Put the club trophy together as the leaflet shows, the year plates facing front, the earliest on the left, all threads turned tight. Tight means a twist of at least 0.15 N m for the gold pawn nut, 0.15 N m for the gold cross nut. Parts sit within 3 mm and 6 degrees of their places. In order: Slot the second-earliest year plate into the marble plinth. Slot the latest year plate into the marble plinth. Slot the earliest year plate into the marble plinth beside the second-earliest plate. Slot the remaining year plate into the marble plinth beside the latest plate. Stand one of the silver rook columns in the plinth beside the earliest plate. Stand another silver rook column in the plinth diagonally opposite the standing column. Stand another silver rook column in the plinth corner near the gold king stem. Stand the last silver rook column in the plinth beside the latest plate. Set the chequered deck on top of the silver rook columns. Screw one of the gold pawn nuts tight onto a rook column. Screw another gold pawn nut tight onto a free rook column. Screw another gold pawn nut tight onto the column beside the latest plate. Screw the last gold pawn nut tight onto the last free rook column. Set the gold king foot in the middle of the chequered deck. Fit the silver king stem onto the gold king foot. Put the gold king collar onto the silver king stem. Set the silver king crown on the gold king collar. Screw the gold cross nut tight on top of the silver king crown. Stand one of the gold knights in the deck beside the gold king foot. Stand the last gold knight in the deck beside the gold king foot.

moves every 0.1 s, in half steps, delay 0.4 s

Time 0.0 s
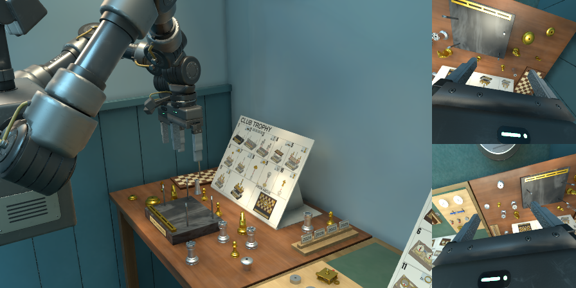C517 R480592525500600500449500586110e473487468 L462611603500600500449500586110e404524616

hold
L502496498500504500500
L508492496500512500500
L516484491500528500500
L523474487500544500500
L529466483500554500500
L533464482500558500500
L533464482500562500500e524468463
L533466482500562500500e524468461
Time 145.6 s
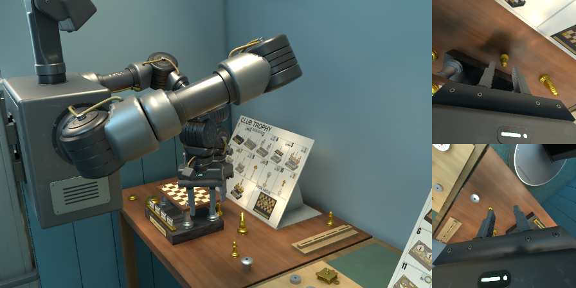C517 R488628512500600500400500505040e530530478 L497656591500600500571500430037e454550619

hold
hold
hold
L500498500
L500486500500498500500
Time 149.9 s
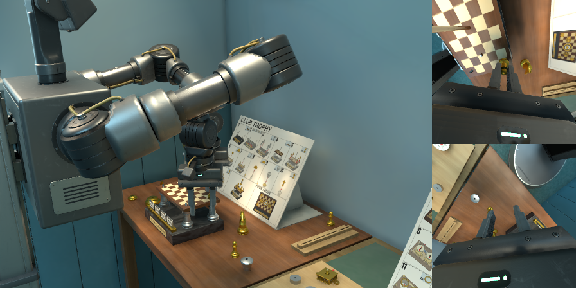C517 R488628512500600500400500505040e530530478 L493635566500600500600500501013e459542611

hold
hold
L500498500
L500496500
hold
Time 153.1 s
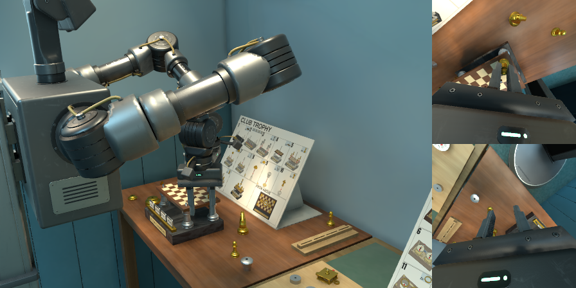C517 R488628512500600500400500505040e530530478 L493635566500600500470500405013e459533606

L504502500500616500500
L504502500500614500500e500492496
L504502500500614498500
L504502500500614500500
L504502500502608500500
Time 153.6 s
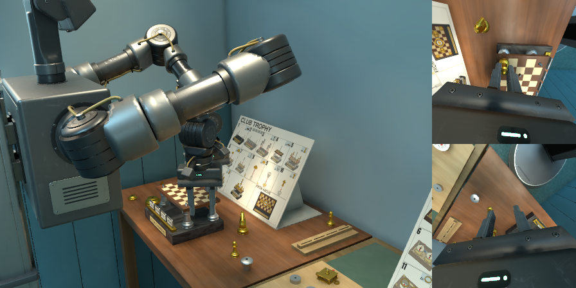C517 R488628512500600500400500505040e530530478 L493635566500600500403500478013e460527602

L504502500500568498500
L504502500500528498500
hold
hold
L500500500500500500500
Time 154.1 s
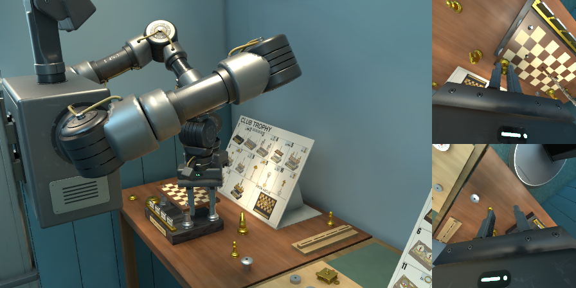C517 R488628512500600500400500505040e530530478 L493635566500600500427500568013e460524599

hold
hold
hold
L502500500500474500511
L504500500500446500500
L502502500500420500500
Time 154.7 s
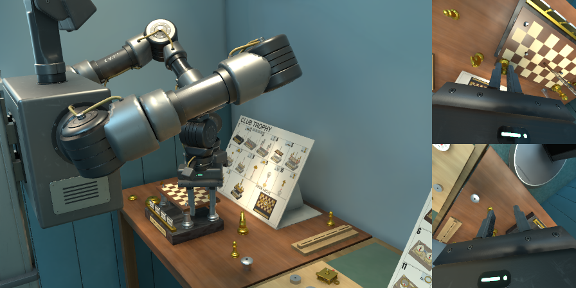C517 R488628512500600500400500505040e530530478 L493635566500600500431500572013e460523599

L500502500500404500500
L500500500500394500500
L500498500500394498500e499516514
L500500500500394498500
L500500500500394500500
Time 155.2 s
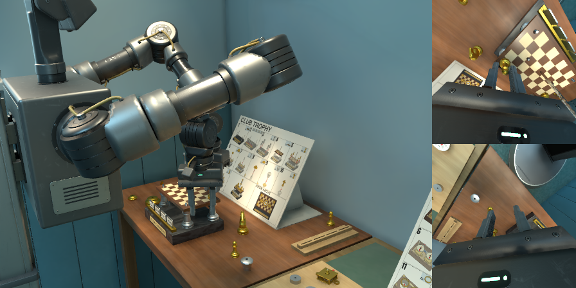C517 R488628512500600501400500505040e530529478 L493636566500600500410500545024e460526601

L500500500498392500500
L498500500500394500500e499516512
L498500500500394500500
L500500498500394500500
L500500500500392500500
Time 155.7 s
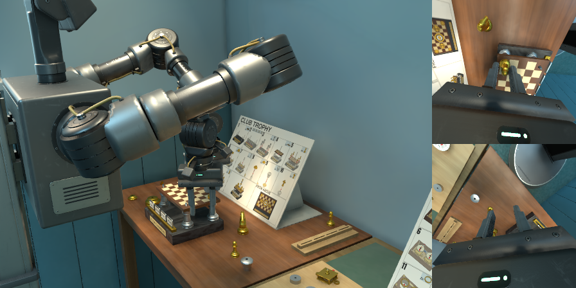C517 R488628512500600501400500505040e530530478 L493635566500600500412501452024e460531605

L500500500500394500500e498514510
L500498500500394500500
L500500500500394500500
L500500498500392498500
L500500500500394498500
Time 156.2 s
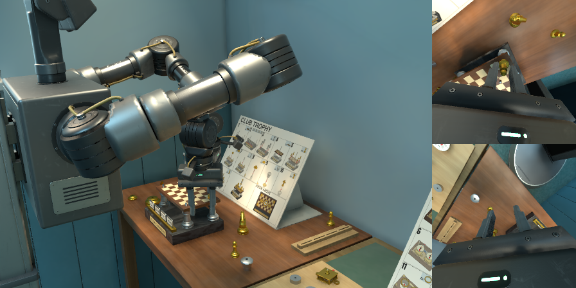C517 R488628512500600501400500505040e530530478 L493635566500600500491500400024e459536608

L498500500500392500500e498514508
L500500500500394500500e500498500
L500500500500392500500e502490494
L500498500500394500500
L500498500498392500500e500502500
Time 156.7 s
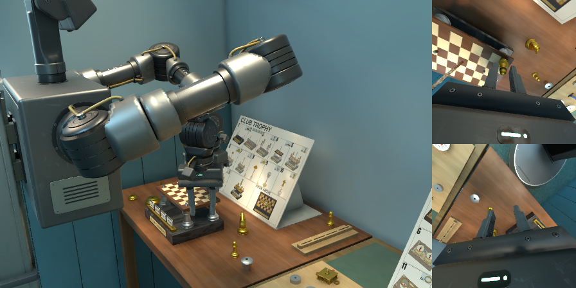C517 R488628512500600500400500505040e530530478 L493635566501600500577500436024e459542611

L500500500498394500500e500494498
L500500500500392500500
L500500498500394500500e500506502
L500500500500394500500e500494498
L500500500500396500476
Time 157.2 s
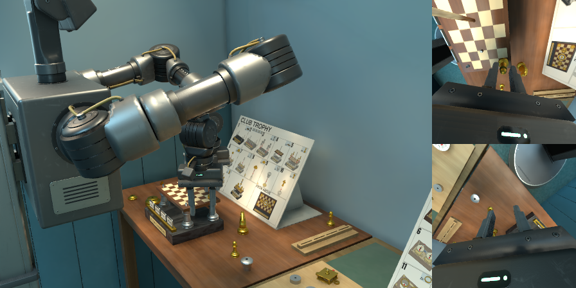C517 R488628512500600501400500505040e530529478 L493635566501600500596499527024e459542611

L498498500500414500500
L498500500498440500500
L500500500500488500500e498500504
L500500500500534500500
L500500500500576500500e500482494
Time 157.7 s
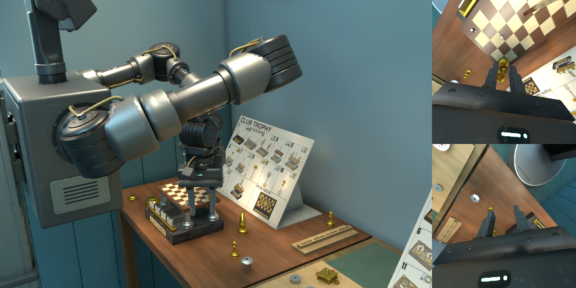C517 R488628512500600500400500505040e530530478 L493635566500600501533499594024e459541610

L500500500500600500500
L500500500500610500500
L500500502502612500500e502478490
L500500502502614500500
L500500502502612500500
